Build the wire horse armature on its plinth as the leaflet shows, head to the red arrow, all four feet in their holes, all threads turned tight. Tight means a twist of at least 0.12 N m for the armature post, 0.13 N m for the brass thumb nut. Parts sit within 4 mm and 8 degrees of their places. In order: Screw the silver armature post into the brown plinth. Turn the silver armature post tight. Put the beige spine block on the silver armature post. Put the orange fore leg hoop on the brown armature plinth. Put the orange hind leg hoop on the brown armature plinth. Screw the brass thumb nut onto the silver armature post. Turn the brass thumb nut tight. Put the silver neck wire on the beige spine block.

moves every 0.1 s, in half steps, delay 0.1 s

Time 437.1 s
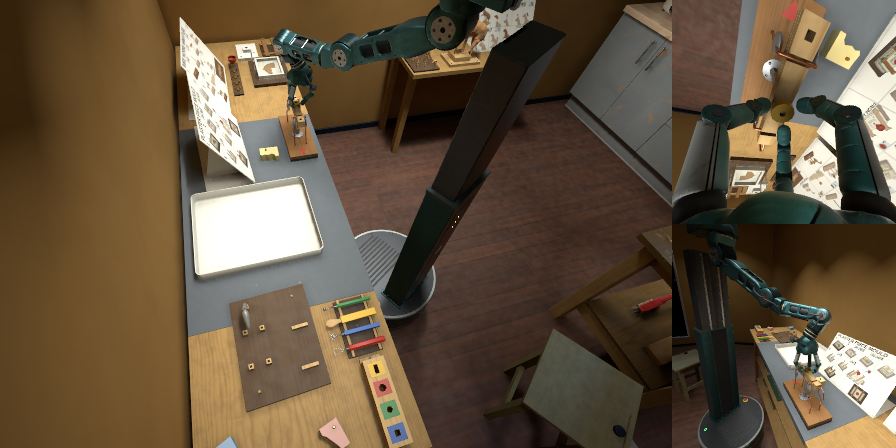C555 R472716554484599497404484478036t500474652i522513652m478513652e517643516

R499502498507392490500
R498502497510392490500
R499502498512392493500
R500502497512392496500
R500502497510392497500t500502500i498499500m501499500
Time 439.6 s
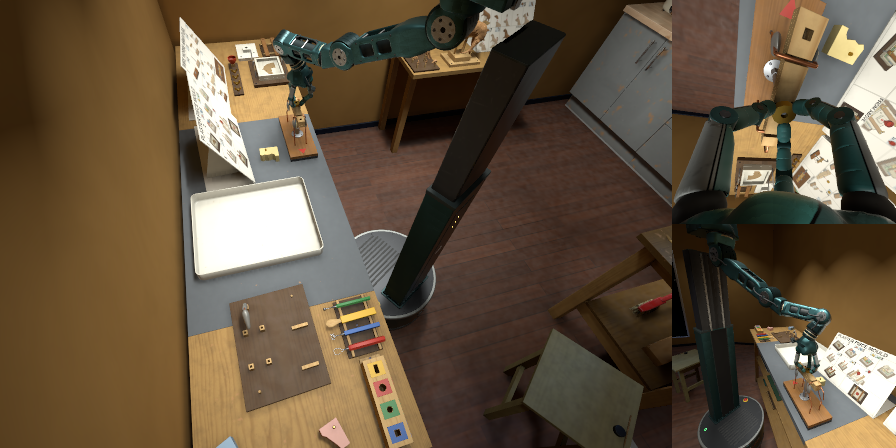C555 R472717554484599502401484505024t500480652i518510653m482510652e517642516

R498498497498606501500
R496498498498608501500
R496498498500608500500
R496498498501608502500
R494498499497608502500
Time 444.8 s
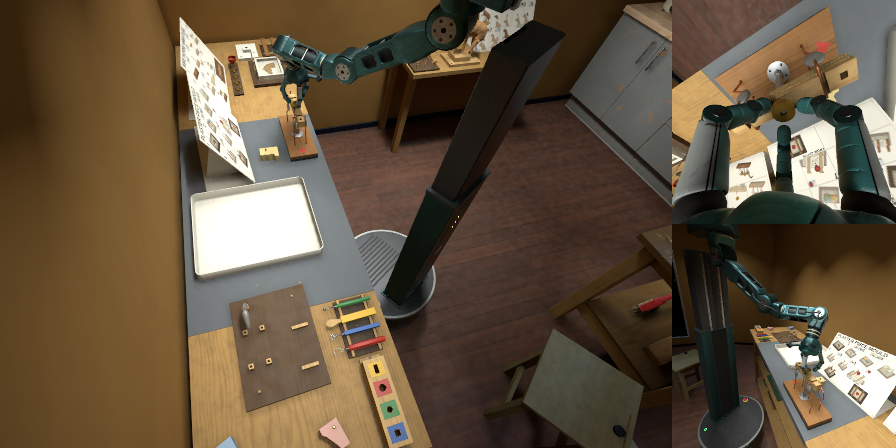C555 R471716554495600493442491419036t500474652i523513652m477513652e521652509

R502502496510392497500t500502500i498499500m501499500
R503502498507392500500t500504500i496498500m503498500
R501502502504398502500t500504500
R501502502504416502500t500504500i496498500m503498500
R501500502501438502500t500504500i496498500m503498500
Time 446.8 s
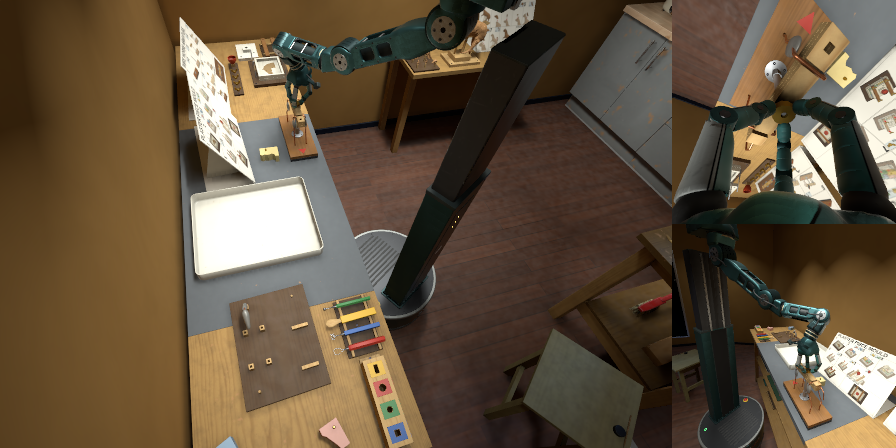C555 R472717554486599497404485475024t500480652i518510652m482510652e517644515

R498500497500608503500
R498500497498608501500m508494496
R498500497498608501500i491494496m508494496
R496500498498608501500i491494496m508494496
R497502500498608501500t500510496i493495497m507494497
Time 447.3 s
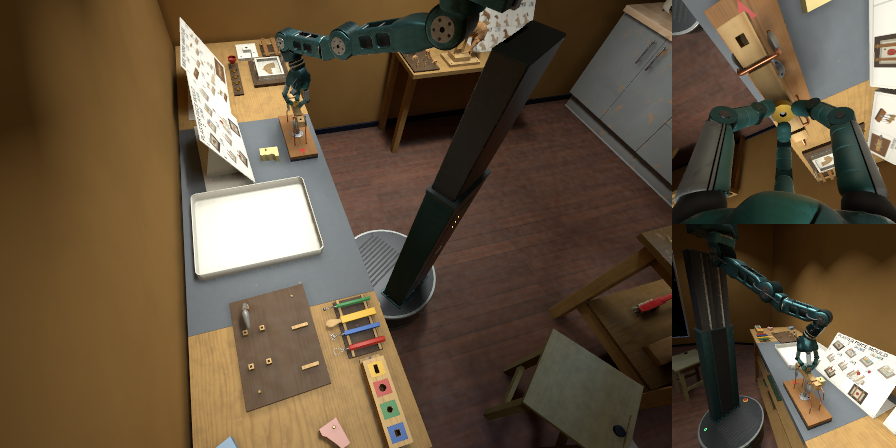C555 R472717553489599512430483569023t500479652i516509651m484510651e516637521

R497502500498608501500i493495497m507494497
R497502500496608501500i494495497m506494497
R497504502490608503500t500508497i496496498m503495498
R497504502489608506500t500507497i498497499m501496499
R498506501490608507500i498497499m501496499
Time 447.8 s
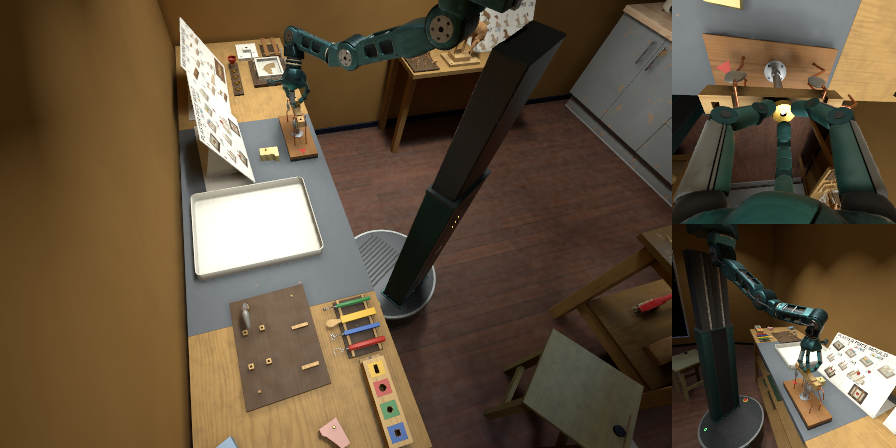C555 R472716553503599513523487596021t500480652i516509652m484509651e524646521

R501506502490608510500i498497499m502495499
R501508502493608510500i498497499m502495499
R500508500496610511500i498497499m502495499
R500508500499608508500i498497499m502495499
R500510500501604504500i498497499m502495499
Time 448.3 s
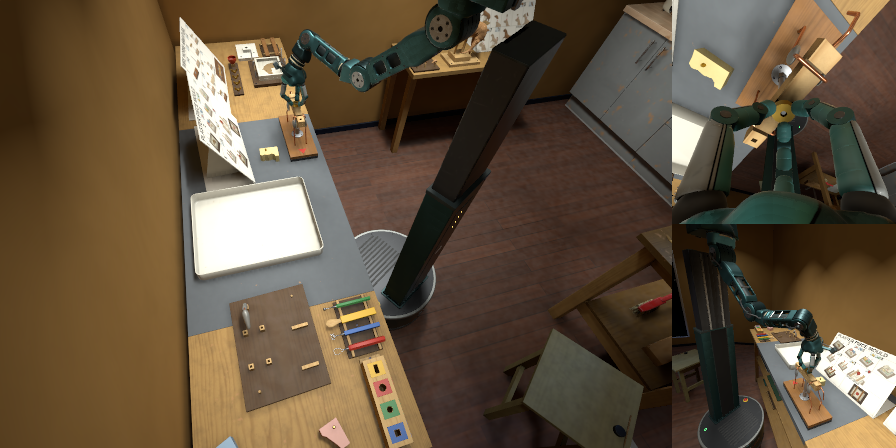C555 R472716554502600500596498529022t500480652i517510652m483510651e536662514

R499510498501586502500i498496499m502495499
R497510500503562500500t500505498i498497499m502496499
R497510500503534500500t500501500i499499500m500499500
Rt500499500i499500500m499500500
R498508501t500498500i501500500m499501500
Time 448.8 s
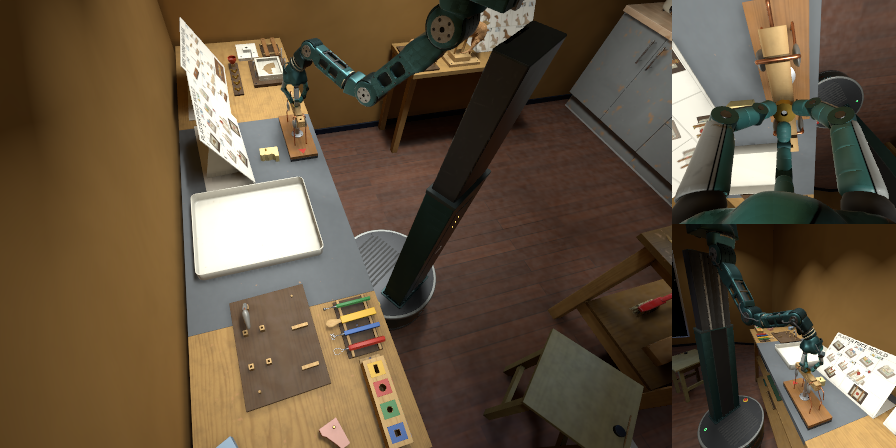C555 R472716553499600499592501462022t500481652i517510652m484509651e539668506

Rt500497500i501501500m498501500
Rt500497500i501501500m498501500
Rt500496500i502501499m497502500
R501502502502500499500m497502500
Rm498501500
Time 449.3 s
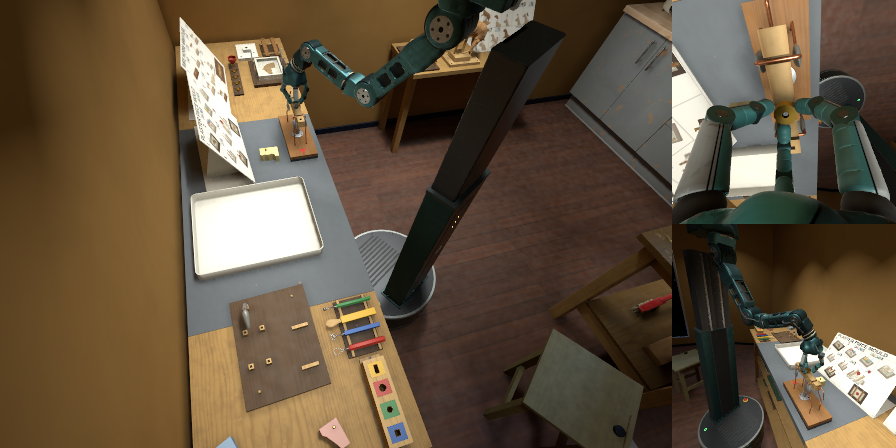C555 R471717553499600500592500461029t500477652i520512653m481511651e539668506

Rm501500500
R500498500t500499500m500500501
Ri501501501m499500501
hold
hold
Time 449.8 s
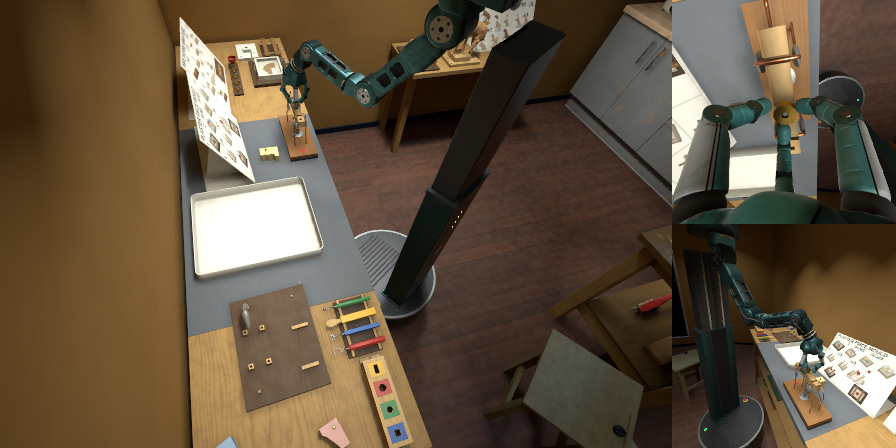C555 R472717553500600500592500461034t500474652i522513652m479512652e539668506

R500500500500476500500m499501500
R500500500500450500500
R501500502500424497500
R501500502500402497500
R498498501501394494500
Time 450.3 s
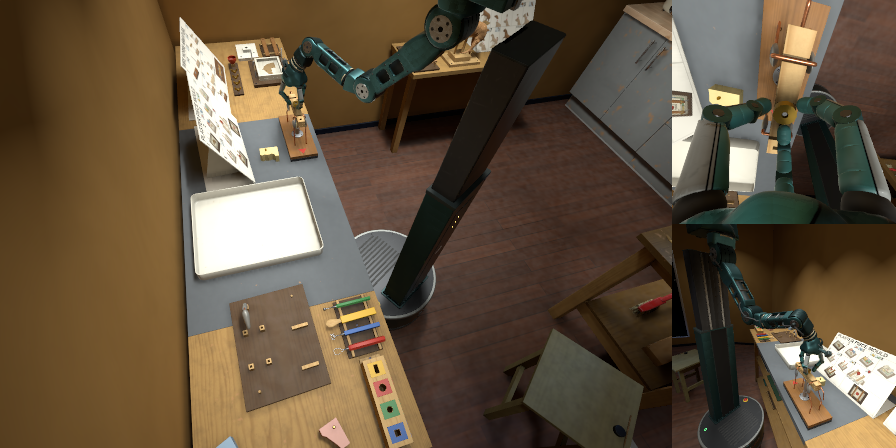C555 R472717553502600501600498505035t500474652i523513653m477513652e539666509

R498496501502392493500
R497496500506392491500
R499496498508392491500
R500496497510392493500
R500498497509392496500
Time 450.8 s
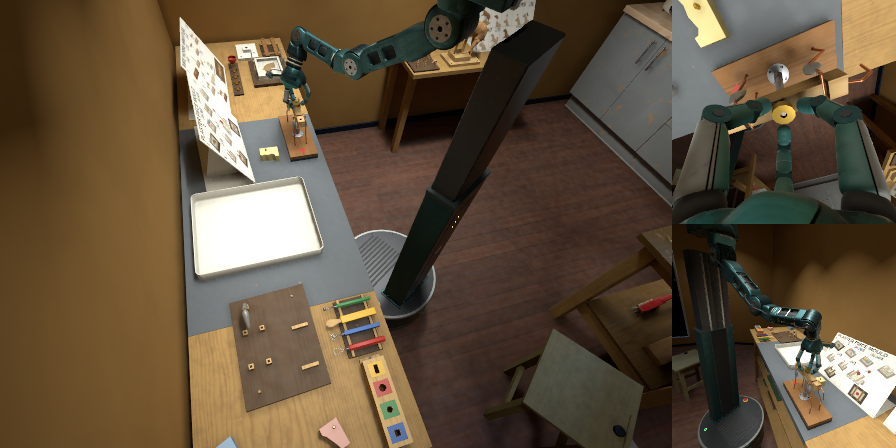C555 R472717553504599510546489588035t500474652i523513653m477513652e528652519

R502500499509392498500
R502500499507392500500
R502500499504392499500
R501498502502392499500
R501498502500392500500
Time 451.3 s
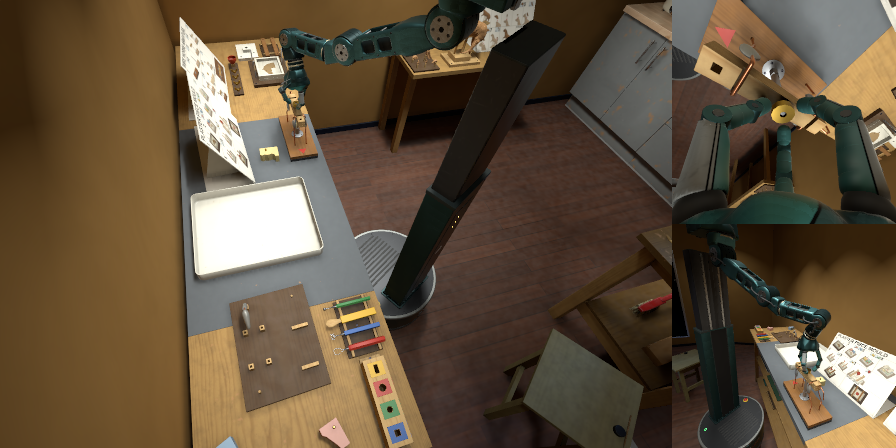C555 R472717553491598515448483584035t500474652i523513653m477513652e519641521

R500498500499392498500
R500500500499392498500
R500498500500392500500
R500500500500392497500
R500500500504392495500
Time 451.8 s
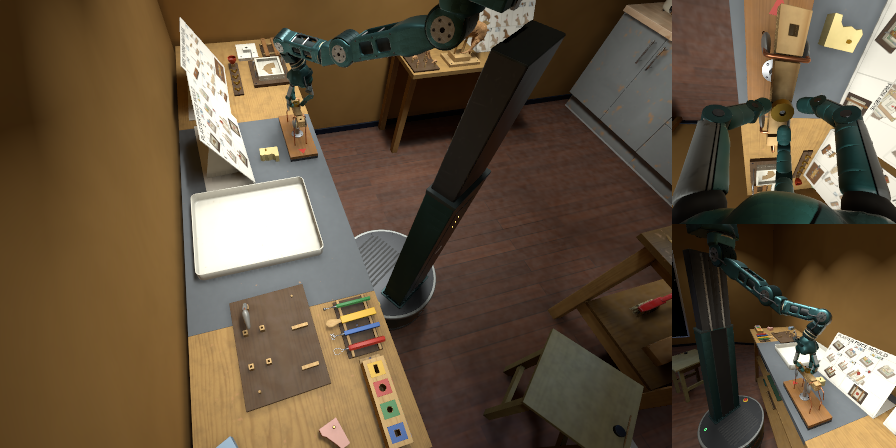C555 R472716553483599499401483499036t500474652i523513653m477513652e517641518

R497500500504392492500
R497502500507392490500
R497502500511392492500
R500504497511392494500
R500502497511394494500
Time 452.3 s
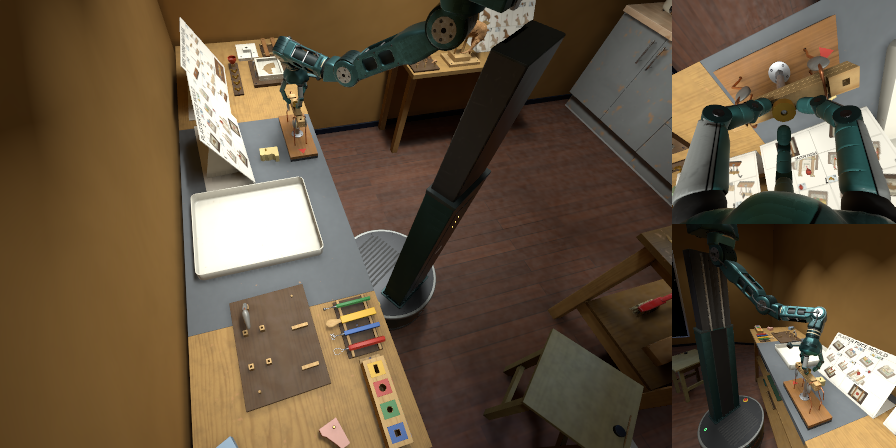C555 R472717554496600494451493413036t500474652i523513653m477513652e521652509

R500502497510394497500t500502500i497499500m502499500
R502504499507392500500t500504500i496497500m504498500
R503502500504396502500
R501500502502416503500t500504500i495497500m504498500
R501500502501440502500t500504500i499500500m504498500
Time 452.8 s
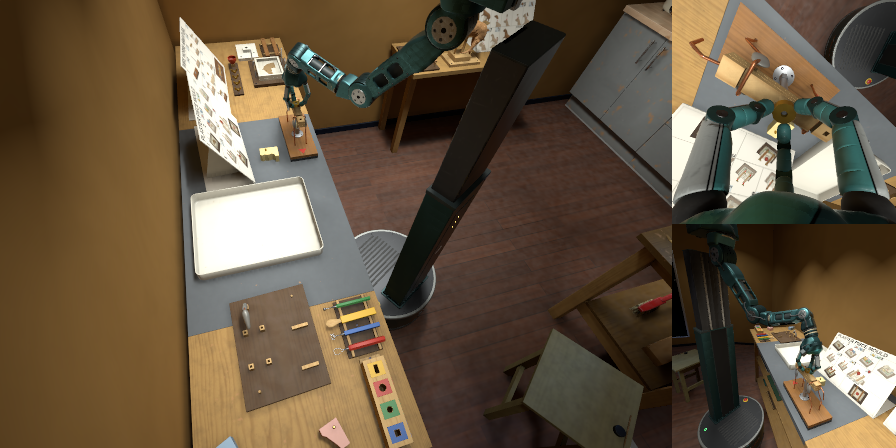C555 R472717553500600500546500411028t500478652i520511653m480511652e534666503

R500502500500468500500t500504500m504498500
R498502501498492501500t500501500i497498499m501499500
R500502500498520501500t500503498i492495496m505497497
R502502499500548500500t500505497i489494495m508496495
R499502498499576498500m509495495
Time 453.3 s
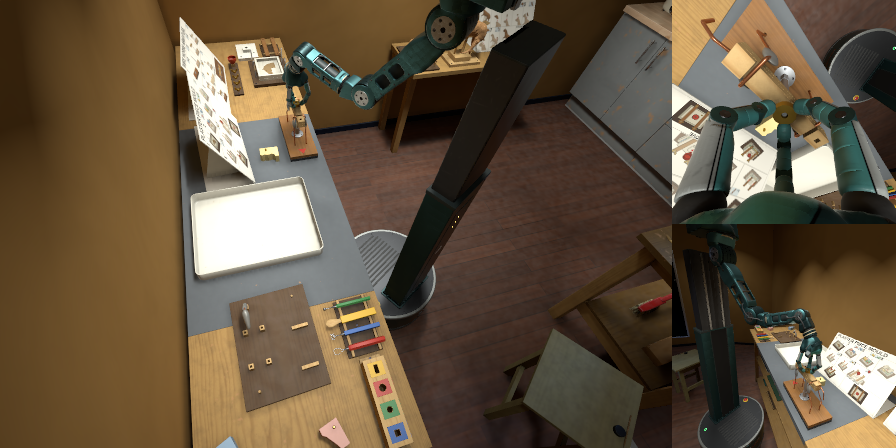C555 R472717554500600500554500416025t500480652i519511653m482510652e537668503

R499500498496598498500t500506498i490494496m509495496
R499498498494608499500t500507497i489494495m510494495
R497498500493608500500i488493495
R498498501490608503500
R500496500489610506500
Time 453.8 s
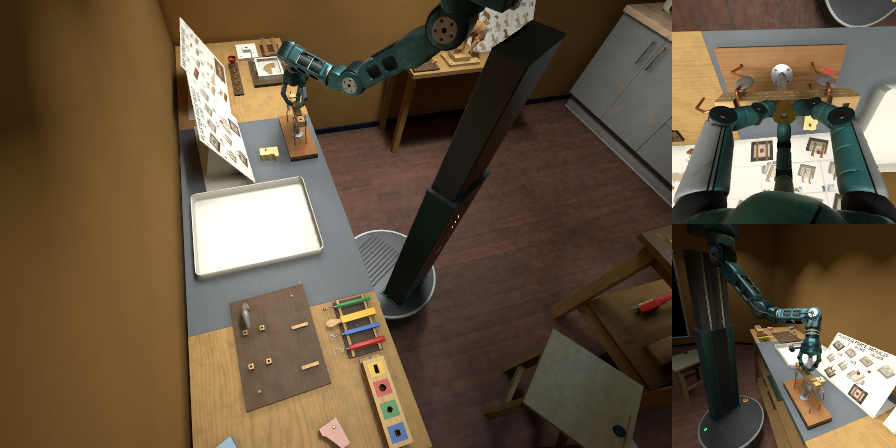C555 R472717554498600496474496404024t500480652i518510652m483510652e525659506

R500496500490610507500
R499496498492608509500
R499496498494608509500
R499496498496610508500
R498498497498610504500
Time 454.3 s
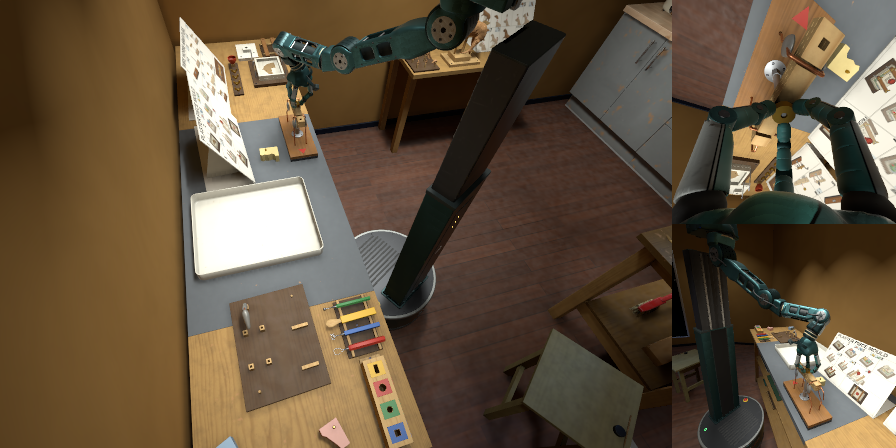C555 R472717553484599499403484484024t500480651i518510653m483510652e518645515

R498498497498610501500
R496498498498610501500
R497498500498608501500
R497498500497608502500
R497498500498608504500
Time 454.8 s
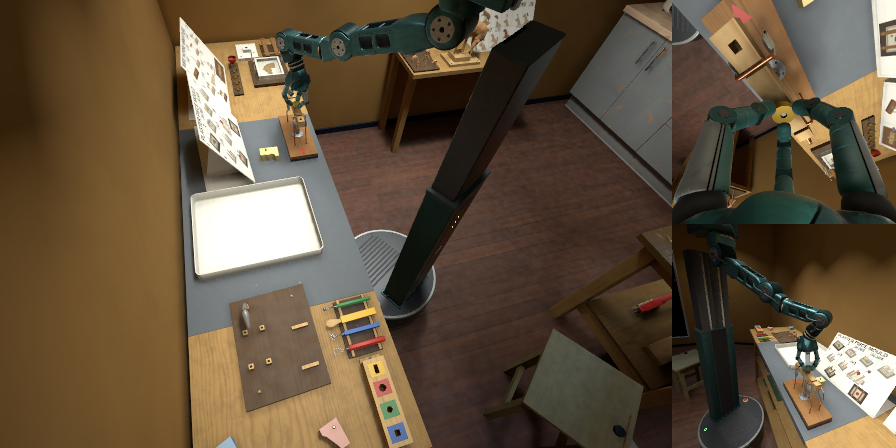C555 R472717553490599514436483575023t500480651i517510653m483510652e516637521

R496500501497610502500
R497500502494608502500
R497500502491608502500
R500502503488610504500
R501502502489610508500
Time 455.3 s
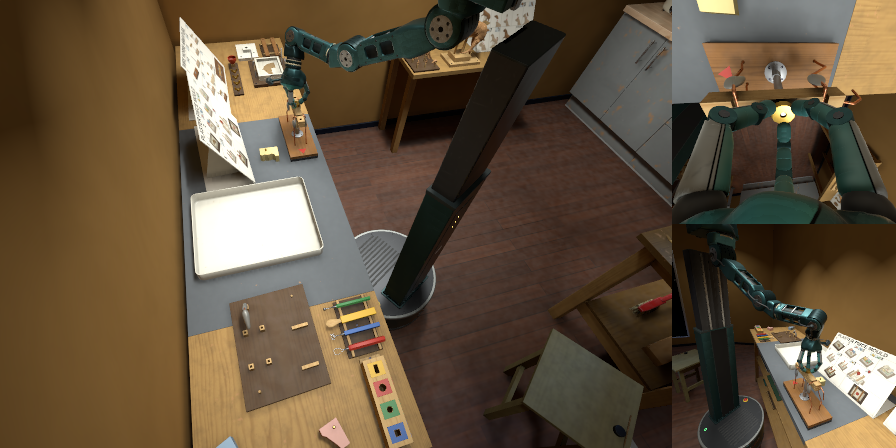C555 R472717553505599512533487594023t500480651i516509652m483510651e523646521

R501504502490608510500
R503504500493606510500
R502506499494608509500
R502508499498608507500
R500508497501604504500
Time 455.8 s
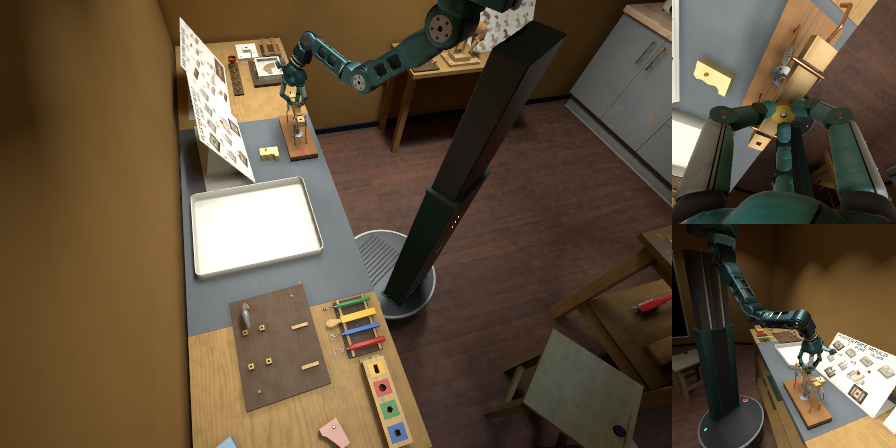C555 R472717554502600500598498519022t500480651i516509652m482510651e536662514

R499508496502586503500i490495495m510493496
R498506497503562500500t500505498i493496496m507495497
R498506497502532499500t500501500i497498499m502498499
Rt500499500i499500500m499500500
Rt500498500i501500500m499501500
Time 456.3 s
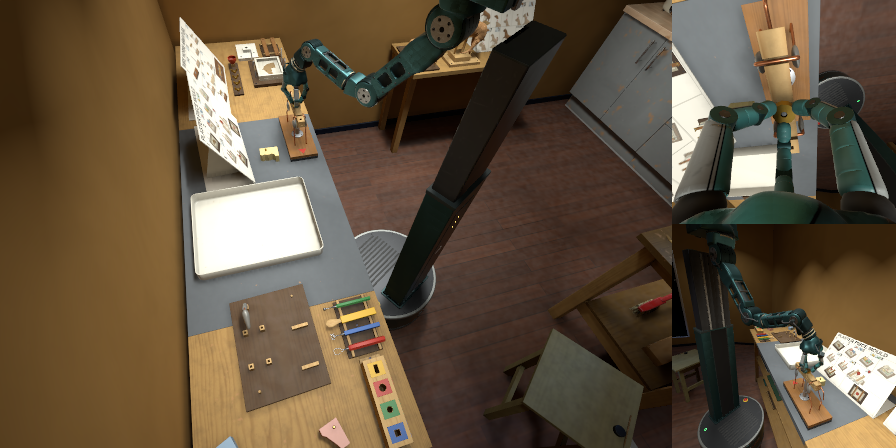C555 R472717554499600500592501462024t500481651i518510653m482510652e539668506

R499506498500500497500t500497500m498501500
Rt500497500i501501499m498501500
Rt500497500i501501499m497502500
Rt500499500m498501500
Rm499500500
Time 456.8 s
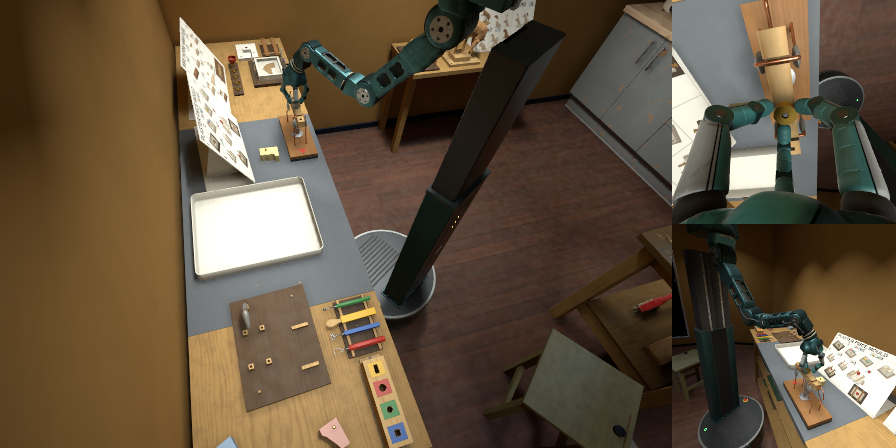C555 R472717553500600500592500461031t500477651i520512652m479512652e539668506

hold
hold
R500502500500478500500
R500502500500450500500
R501502502500426500500
R501500502500408500500
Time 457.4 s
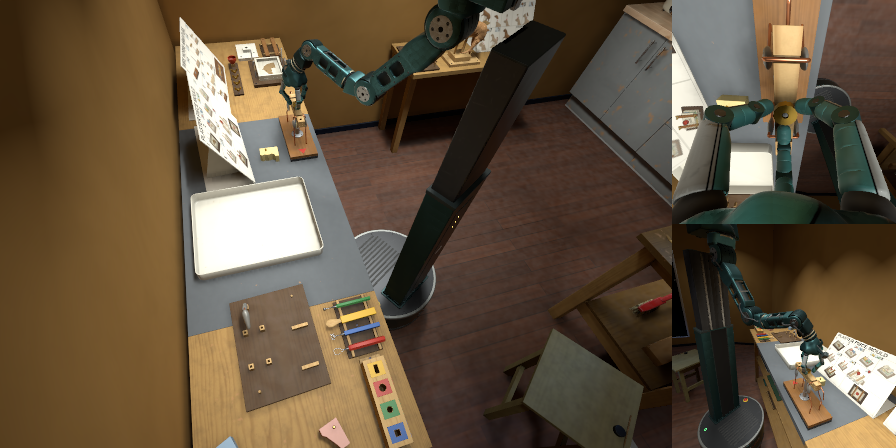C555 R472718553501600500599500486031t500477651i521512652m479512652e539667507

R501500502498400501500t500498500i502501500
R498500501498398501500t500498501m499500501
R498500501500398500500t500498501
R498498501500400500500t500501501i498499500m501499500
R498498501500420500500t500504500i496498500m504497500
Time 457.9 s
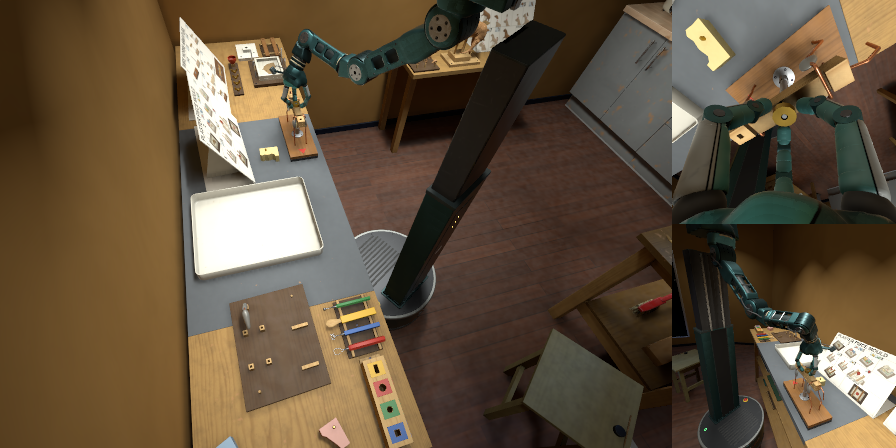C555 R472718553500600501569499573034t500475652i522513652m478513653e532656519

R500498500500442500500t500505500
R502500499499470498500t500505500i496498500m504498500
R500498500499494498500t500504500i496498500m499500500
R500500500500520500500t500501500i499500500m501499499
R500500500500546500500t500505498i494496497m508495497
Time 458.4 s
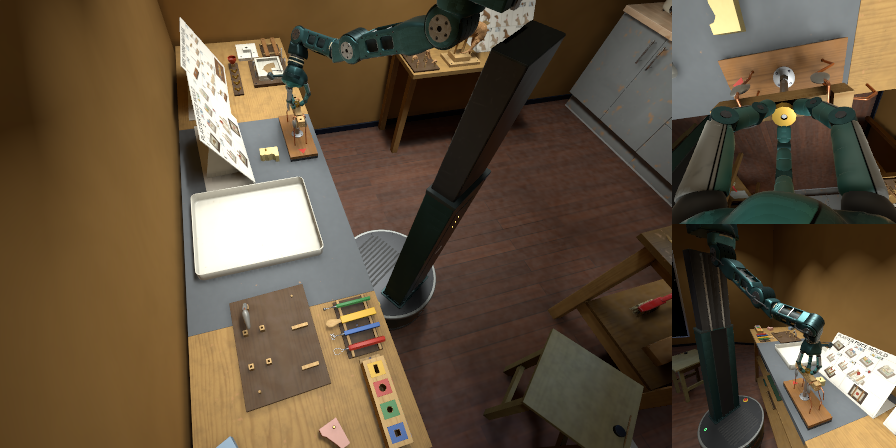C555 R472718553500600500541500591026t500480653i518511653m480512653e525642526

R503500500500574500500t500509496i488493494m516491493
R503500500500592500500t500513494i483491491m519489490
R502500499501600502500t500513494i483491491m519489490
R500500497501602502500t500513493
R500500497500604500500i484491491
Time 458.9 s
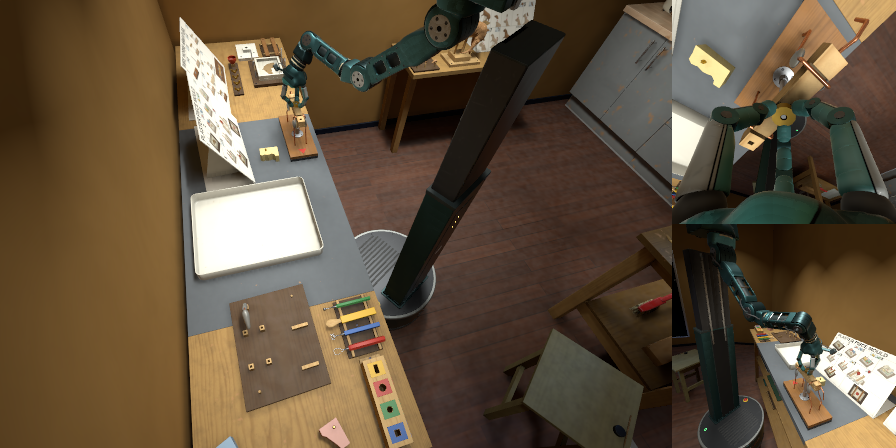C555 R472718554500600500593500535023t500481652i517510652m482510652e535660516

R500500497500600500500
R499498498501580502500
R499498498503558500500t500510496i488493494m514492493
R498498497503532500500t500503499i496498498m505497498
Rt500499500i501500500m499500500
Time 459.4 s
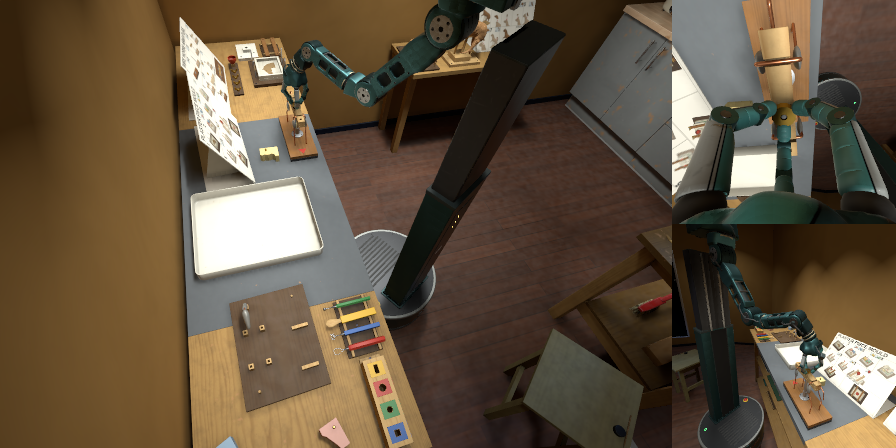C555 R472718554500600500593500463023t500481652i517510652m482510652e540668506

R499498498t500499500
Rt500498500i501501500m498501500
Rt500498500i501501500m498501500
Rt500496500i502501500m497502500
Rt500497500i502501499
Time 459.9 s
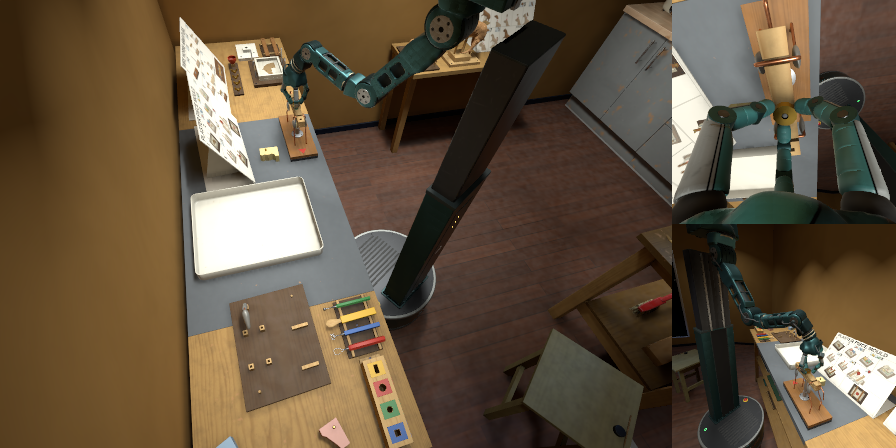C555 R472718553499600500592501462030t500478652i520512653m479512653e540668506

hold
hold
R500500500499496498500t500499500
R500500500499478498500i501500501
R500500500500456500500t500499500
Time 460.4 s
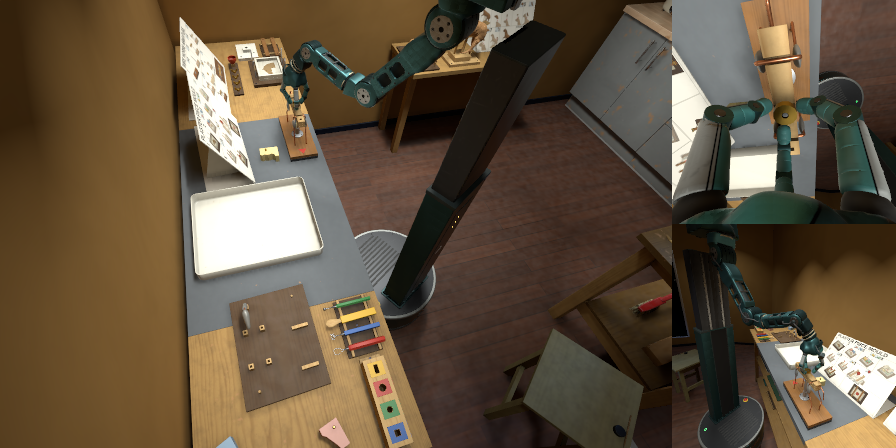C555 R472718553500600500594500465034t500475652i522513652m477513653e539668506

R501500502500430500500t500499500
R501500502500408500500
R501500502500398500500
R498500501500398500500
R498500501498398501500
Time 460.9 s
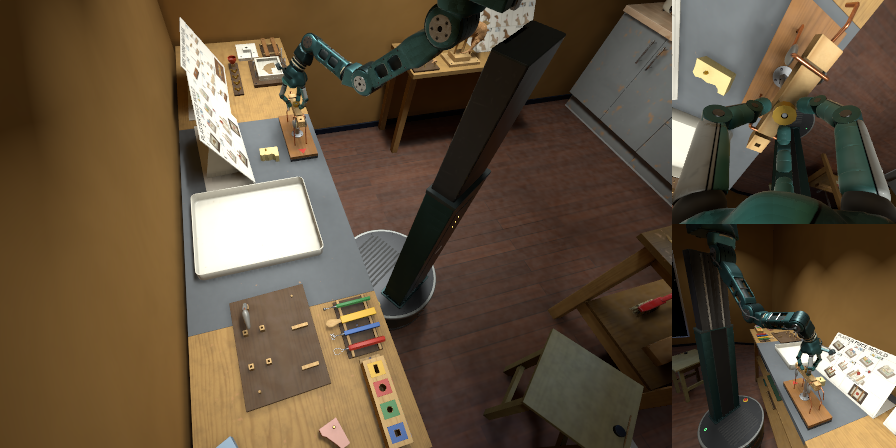C555 R472718553501600501591499541036t500474652i523513653m477513653e537663513

R498498501498400501500t500502501i497498500m503498500
R498498501500420500500t500504501i495497500m505497500
R500498500500442500500t500505500
R502500499499468498500t500506500i495497500m505497500
R500500500499494498500t500506499i495497499m501500499
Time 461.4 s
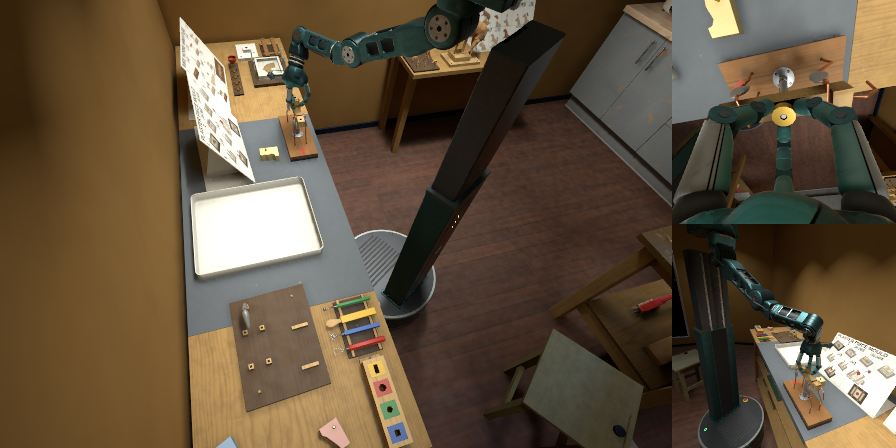C555 R472718553500600500540500592027t500478653i519511653m481511653e526645525

R500500500500522500500t500501499i498499499m502499499
R500500500500546500500t500506497i492495496m509495496
R502500499500572500500t500511495i486492493m517490492
R502500499500592500500t500515493i481489489m521488488
R502500499501602502500m520489489
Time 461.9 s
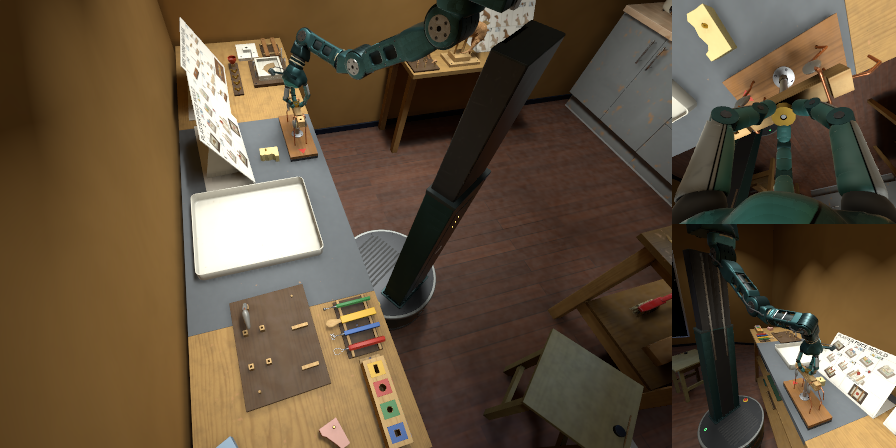C555 R472718554501600500573500568024t500480652i517510653m482510653e530653521

R499500498501604502500i482490490
R499498498500602500500
R499498498500598500500
R499498498503580500500
R498498497503558500500t500510496i486492493m514492493
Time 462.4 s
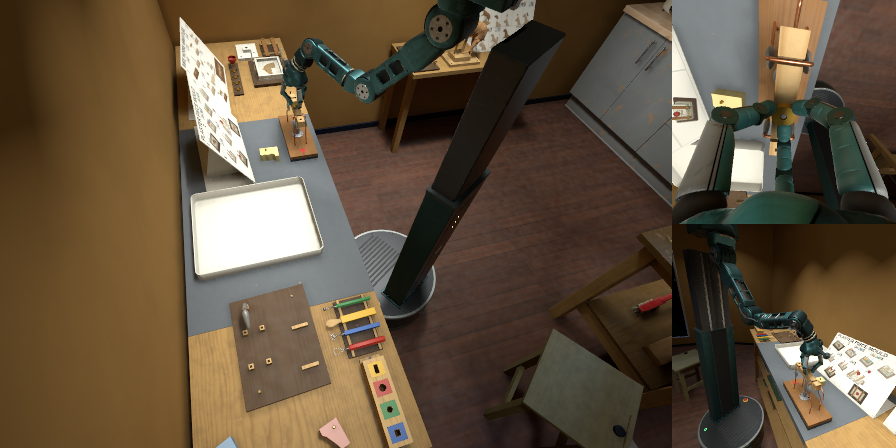C555 R472718554500600499598500481023t500481652i517510652m482510653e539667509

R498498497503532500500t500504499i495497498m505497498
Rt500499500i501500500m499500500
Rt500499500m499501500
Rt500498500i501501500m498501500
Rt500498499i501501499
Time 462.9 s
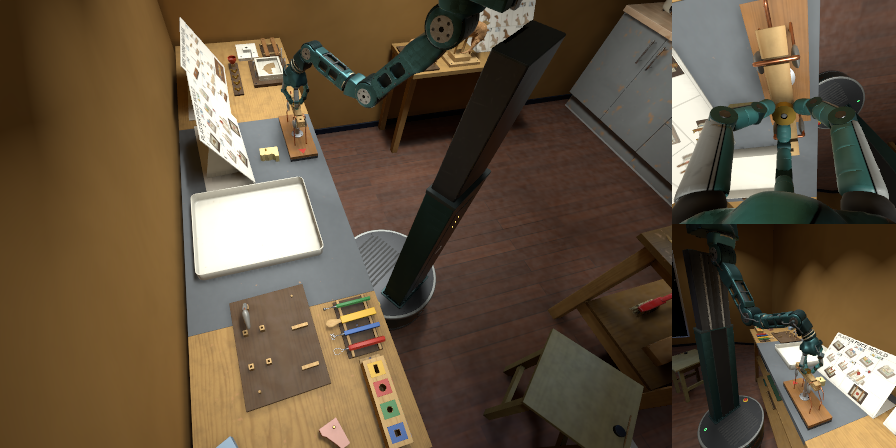C555 R472718553500600500592500462027t500479653i519511653m481511653e540669506

Rt500496500i503502499m496502500
Rt500496500i503502499
hold
hold
R501500502500498500500
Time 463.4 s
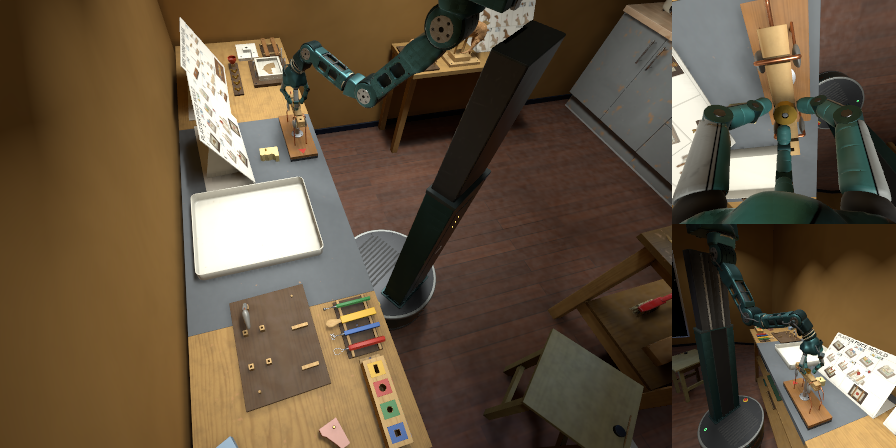C555 R472718553500600501592500462036t500474653i523513652m477513653e539668506

R501500502500478500500
R500500500500454500500
R500500500499430498500
R501500502499408498500
R500498503498398501500
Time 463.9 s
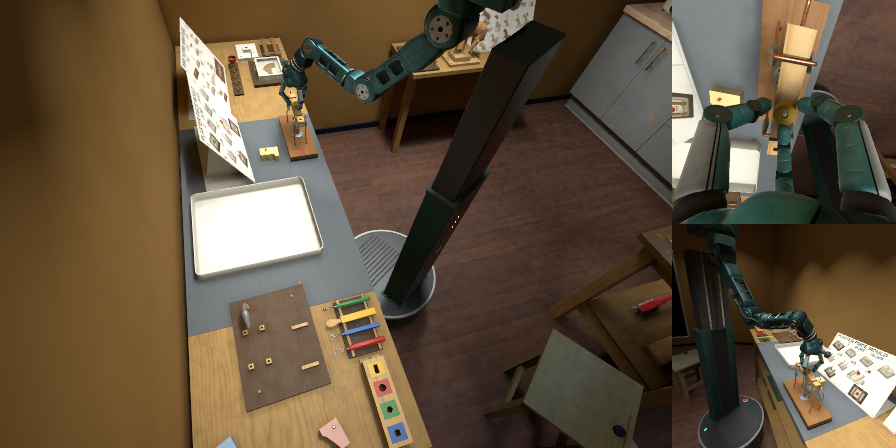C555 R472718553501600500600499503037t500474653i523513652m477513653e539667509

R500498503498398501500
R500500503500398500500
R498500501500400500500t500503500i498499500m504498499
R499498498498420501500t500505500i496498500m505497499
R499498498498442501500t500505500m505497500
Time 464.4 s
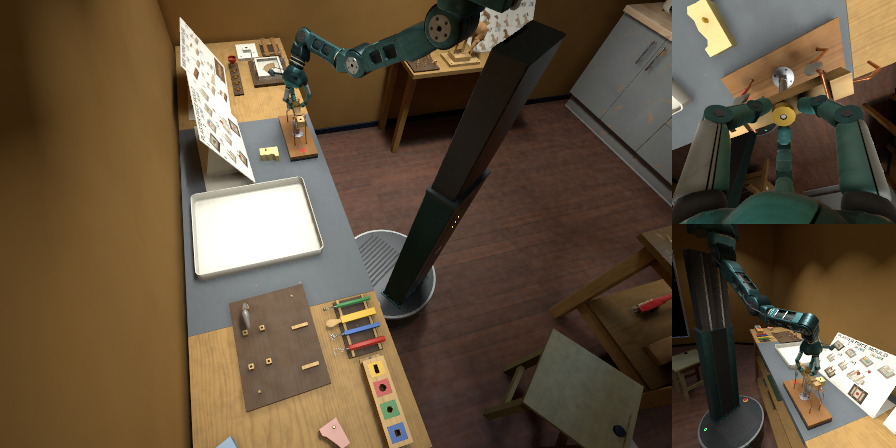C555 R472718554500600501556499583034t500475653i523513652m478513653e530652522

R500500500500468500500t500505500i496498500m504497500
R500498500500494500500t500505500i496498500m499500500
R500500500500522500500t500501500i496498500
R500500500500546500500t500502499i499500500m503498499
R501500502500572500500t500506497i493496497m511494496
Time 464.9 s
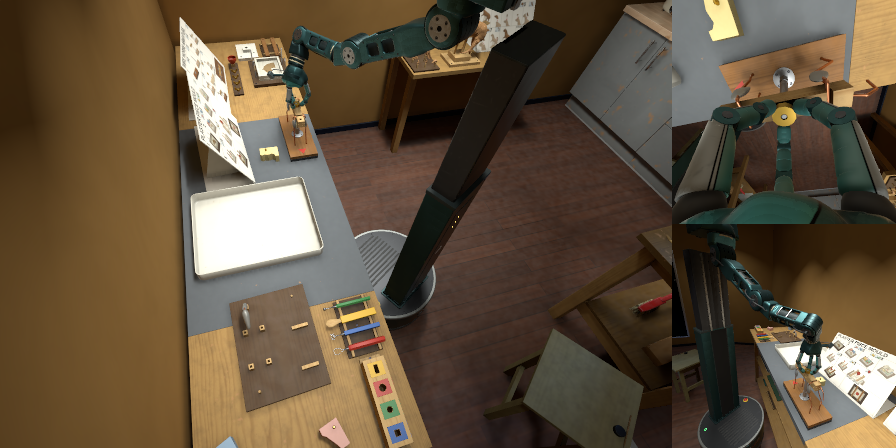C555 R472718553500600500549500587027t500480653i518511653m479512653e526646525

R501502502500592500500t500512494i487493493m518490492
R500500500500602500500t500516492i483490490m520489489
R500500500500604500500m518489491
R500500500500602500500t500515493
R502500499500598500500
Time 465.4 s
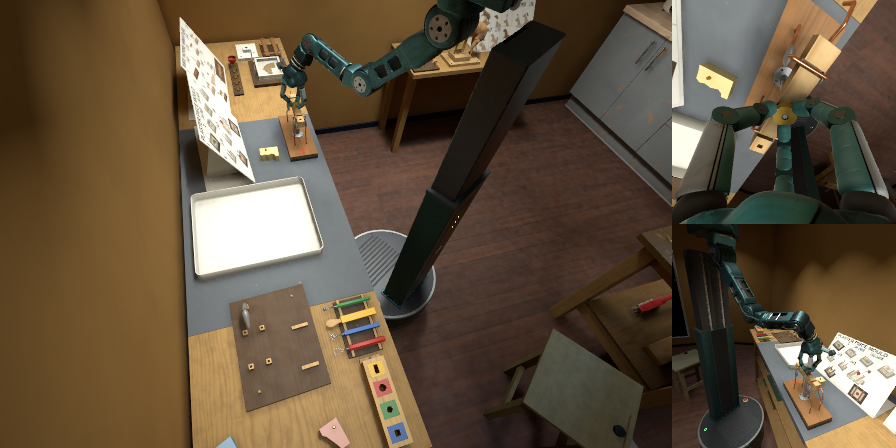C555 R472718554500600500599500517022t500482652i517510652m482510653e537663513

R500500497501582502500t500513494m519489489
R500500497501560502500t500510496i488493494m515491493
R500500497502534499500t500503499i496498498m506497498
R499500496t500499500i501500500m501500500
Rt500499499m499501500
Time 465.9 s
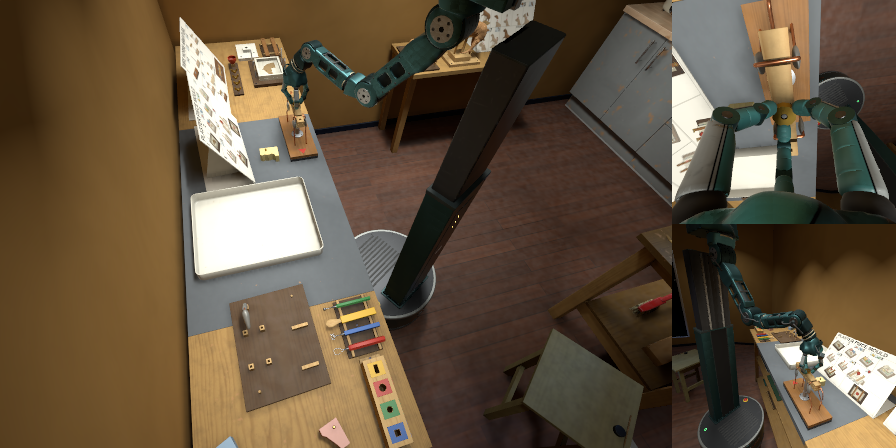C555 R472718554499600500592501462025t500481652i518510652m481511653e540668506

Rt500499499i501500499
Rt500498499i501500499m498501499
Rt500494500i504502500m495503499
Rt500494500i505503500
Rt500495501i505503501m497502500
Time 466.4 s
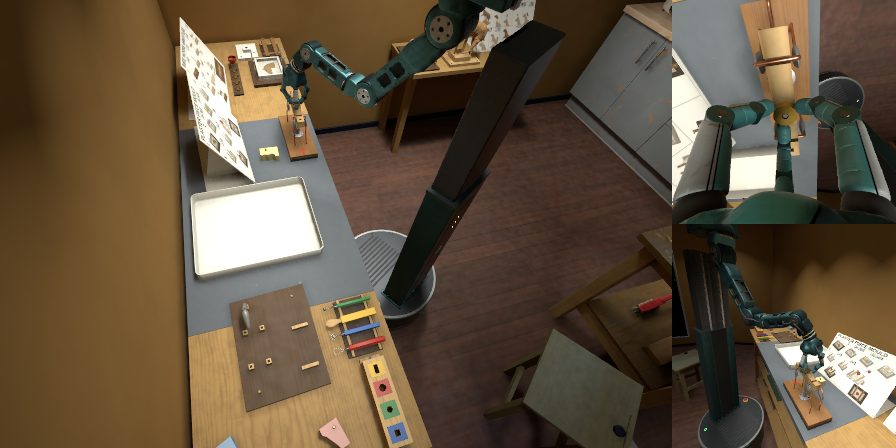C555 R472718553500600501592500461033t500476652i522512652m478513653e539668506

Ri502501501
hold
Rt500499500
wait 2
R500500500500476500500t500502500i497498499m503498499
R500500500500450500500t500506498i492495497m508495497
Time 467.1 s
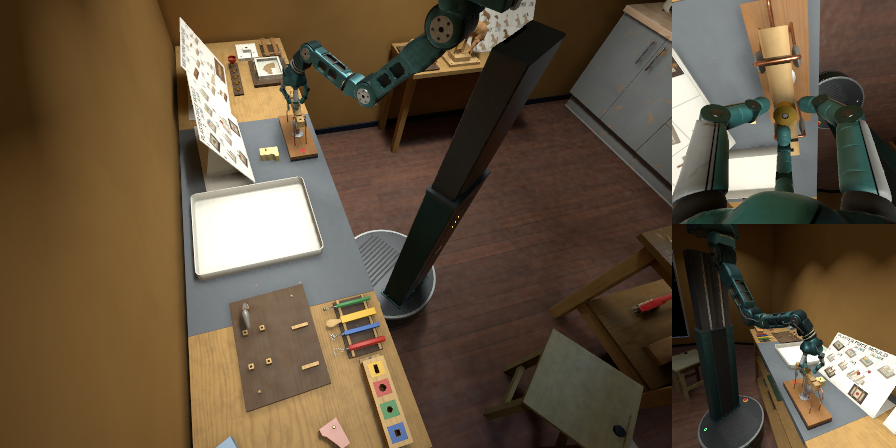C555 R472718553500600500593500464040t500472652i524514653m475514653e539668506

R501500502500428500500t500501500i497498499m503498499
R501498502499408498500i501501501m499501501
R501498502497400500500
R500500503498398501500
R498500501500398500500
